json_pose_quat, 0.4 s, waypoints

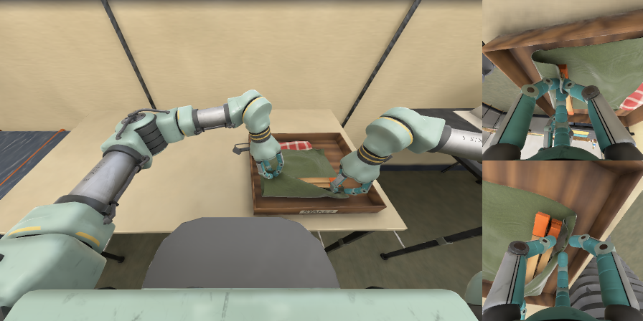R 374 -330 72, 0 0 -100, -98 18 0, 25, tips 0 -21 147, 18 10 146, -18 11 146. L 430 -107 77, -16 -31 -94, 91 32 -27, 3, tips 0 5 148, 9 -8 148, -9 -8 149. Base. Head 0 50. Camera 103 -3 533, 64 0 -77, 0 -100 0
{"right": {"position": [0.374, -0.330, 0.072], "rotation": [0.001, -0.642, 0.767, 0.000], "gripper": 0.025, "thumb": [0.000, -0.021, 0.147], "index": [0.018, 0.010, 0.146], "middle": [-0.018, 0.011, 0.146]}, "left": {"position": [0.430, -0.107, 0.077], "rotation": [0.020, 0.554, 0.813, -0.177], "gripper": 0.003, "thumb": [0.000, 0.005, 0.148], "index": [0.009, -0.008, 0.148], "middle": [-0.009, -0.008, 0.149]}, "base": [0.000, 0.000, 0.000], "head": [-0.001, 0.871]}

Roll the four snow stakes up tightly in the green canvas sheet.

{"right": {"position": [0.373, -0.331, 0.069], "rotation": [0.002, -0.644, 0.765, 0.000], "gripper": 0.013, "thumb": [0.000, -0.014, 0.147], "index": [0.012, 0.007, 0.146], "middle": [-0.013, 0.008, 0.146]}, "left": {"rotation": [0.018, 0.553, 0.813, -0.180], "gripper": 0.000, "thumb": [0.000, -0.005, 0.143], "index": [0.000, 0.000, 0.143], "middle": [0.002, 0.001, 0.142]}, "head": [-0.010, 0.868]}
